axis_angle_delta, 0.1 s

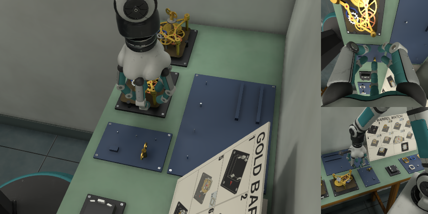R 514 -97 114, 0 0 -100, 13 -99 0, 38, tips 0 -27 147, 26 -8 147, 16 22 147, -16 22 146, -26 -8 147. Base. Camera 421 -609 711, 14 61 -78, 95 -30 -6

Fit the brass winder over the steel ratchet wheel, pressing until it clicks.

position: -1.9 -3.3 -1.1; rotation: 0.00 0.00 1.00 21.0; gripper: 4.1; thumb: 0.0 -0.2 0.0; index: 0.1 -0.1 0.0; middle: 0.1 0.2 0.0; ring: -0.1 0.2 0.0; little: -0.2 -0.1 0.0
base: 0.0 0.0 0.0
